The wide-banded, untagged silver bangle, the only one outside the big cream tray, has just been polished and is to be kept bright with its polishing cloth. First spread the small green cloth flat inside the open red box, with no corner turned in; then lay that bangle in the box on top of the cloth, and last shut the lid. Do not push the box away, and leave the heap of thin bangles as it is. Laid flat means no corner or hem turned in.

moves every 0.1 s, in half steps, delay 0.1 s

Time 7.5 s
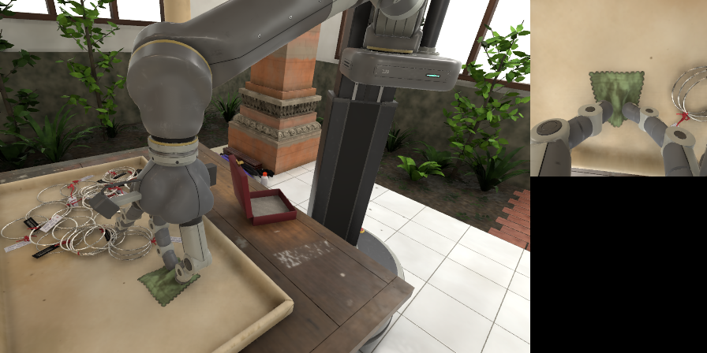C528 R474584333497600495429501570010t500481676i530625657m500514678r470625657e549475390

Rt500504500m500495500
R500502500499500499500t500504500m500495500
Rt500504500m500495500
Rt500504500m500495500
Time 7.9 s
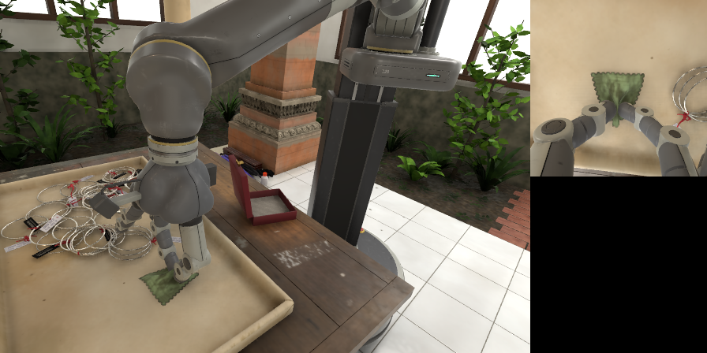C528 R474584333497600495429502570001t500485676i530625657m500509678r470625657e549475391

Rt500505500m500494500
Rt500503499m500496498
Rt500506497i500496503m500491496r500496503
R500504500t500507497i500493506r500493506
Ri500493506r500493506
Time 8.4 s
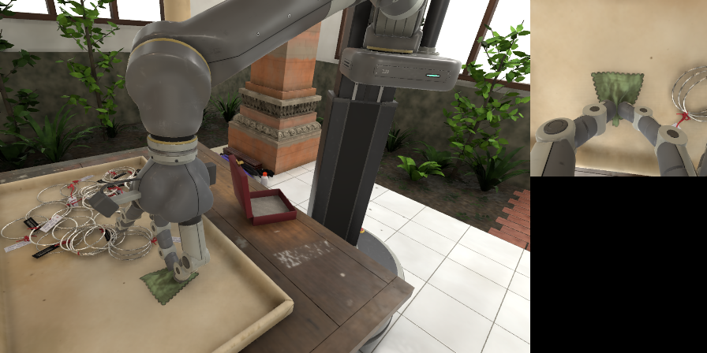C528 R474584333497600495429502570000t500485677i530624658m500508679r470624658e549475391

R500500500i500492506r500492506
R501492501i500493505r500493505
R501480501
R501468501i500494504r500494504
